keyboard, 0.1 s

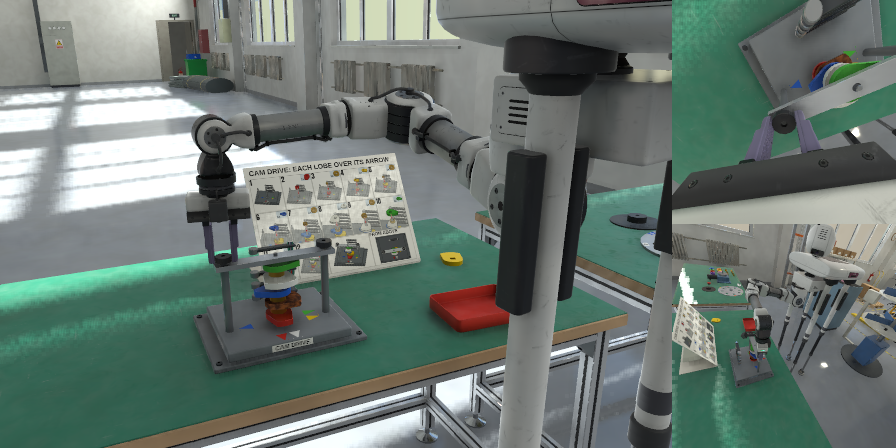R -218 377 1004, 0 100 -1, 99 0 17, 30. Base. Camera 1383, -1 30 95, 100 2 0

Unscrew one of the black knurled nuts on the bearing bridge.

> q13 x15
